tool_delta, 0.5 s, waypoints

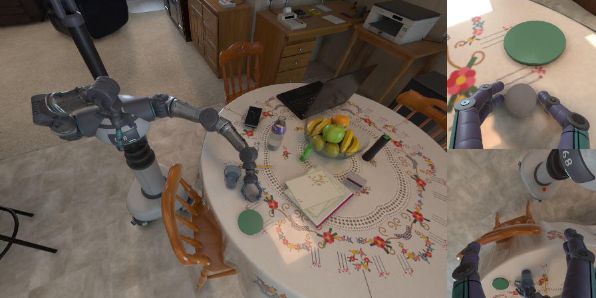R -301 497 442, 0 100 0, 7 0 100, 83, tips 0 -50 96, 8 49 97, -8 49 97. L 131 751 352, 9 65 -75, -99 14 -1, 35, tips 0 23 96, 8 -23 97, -8 -23 97. Camera 764, 2 78 62, 100 -2 0

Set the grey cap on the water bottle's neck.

L500500500500500500480t500486497i500512498m500512498
